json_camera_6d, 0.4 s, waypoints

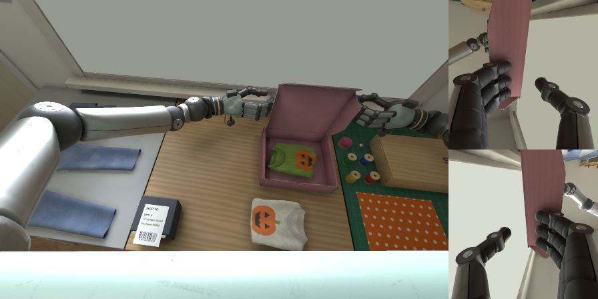R 429 -143 650, -92 -32 23, -40 78 -48, 35, tips 0 -27 144, 23 26 146, 0 26 146, -23 25 146. L 136 -166 670, 98 -17 12, -21 -82 53, 34, tips 0 27 145, 23 -25 146, 0 -25 146, -23 -25 146. Base. Head 0 57. Camera 703, 0 -54 -84
{"right": {"position": [0.429, -0.143, 0.650], "rotation": [0.028, 0.534, 0.845, -0.397, 0.782, -0.481], "gripper": 0.035, "thumb": [0.000, -0.027, 0.144], "index": [0.023, 0.026, 0.146], "middle": [0.000, 0.026, 0.146], "ring": [-0.023, 0.025, 0.146]}, "left": {"position": [0.136, -0.166, 0.670], "rotation": [-0.011, 0.545, 0.839, -0.209, -0.821, 0.531], "gripper": 0.034, "thumb": [0.000, 0.027, 0.145], "index": [0.023, -0.025, 0.146], "middle": [0.000, -0.025, 0.146], "ring": [-0.023, -0.025, 0.146]}, "base": [0.000, 0.000, 0.000], "head": [-0.001, 0.999]}

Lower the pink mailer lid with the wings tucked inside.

{"right": {"position": [0.416, -0.137, 0.648], "rotation": [0.010, 0.512, 0.859, -0.357, 0.804, -0.475], "gripper": 0.036, "thumb": [0.000, -0.027, 0.144], "index": [0.023, 0.025, 0.146], "middle": [0.000, 0.026, 0.146], "ring": [-0.023, 0.026, 0.147]}, "left": {"position": [0.147, -0.158, 0.665], "rotation": [0.002, 0.522, 0.853, -0.166, -0.841, 0.515], "gripper": 0.035, "thumb": [0.000, 0.027, 0.145], "index": [0.023, -0.026, 0.147], "middle": [0.000, -0.025, 0.147], "ring": [-0.023, -0.025, 0.147]}, "base": [0.000, 0.000, 0.001], "head": [-0.002, 0.999]}
